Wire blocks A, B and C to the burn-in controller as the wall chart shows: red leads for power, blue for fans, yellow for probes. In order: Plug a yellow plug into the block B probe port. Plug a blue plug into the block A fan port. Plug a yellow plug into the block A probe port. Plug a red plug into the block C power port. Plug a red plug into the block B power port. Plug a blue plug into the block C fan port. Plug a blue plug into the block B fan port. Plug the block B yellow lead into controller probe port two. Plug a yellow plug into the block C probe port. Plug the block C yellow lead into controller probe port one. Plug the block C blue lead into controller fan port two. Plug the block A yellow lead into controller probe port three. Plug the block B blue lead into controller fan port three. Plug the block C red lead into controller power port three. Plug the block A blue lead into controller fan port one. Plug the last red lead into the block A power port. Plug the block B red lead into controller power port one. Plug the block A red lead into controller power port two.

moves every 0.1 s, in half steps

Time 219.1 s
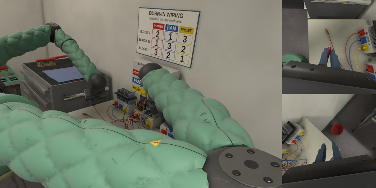C523 R535602412542591505512500401020e523543283 L440633520478582552592500539011e367542572

L562410496500548500500
L566416498500548500500
L571418499501550499500
L572428500500550497500
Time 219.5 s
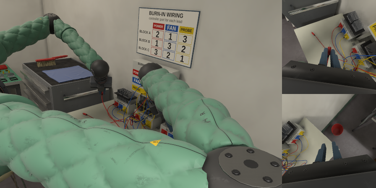C523 R535602412542591505512500401020e523543283 L455615520498582557600500503011e368529569

L576432499499552499500e503464489
L579438502500552500500e504468490
L582442504500552500500e506480491
L589450509499552499500e504490496
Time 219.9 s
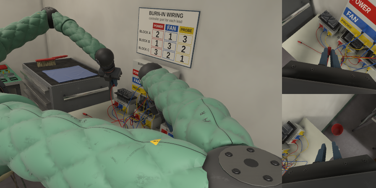C523 R535602412542591505512500401020e523543284 L473602520519582554594501466011e368522567

L592460514499552499500
L598468523500550497500
L598478531500544497500
L590490537500532497500
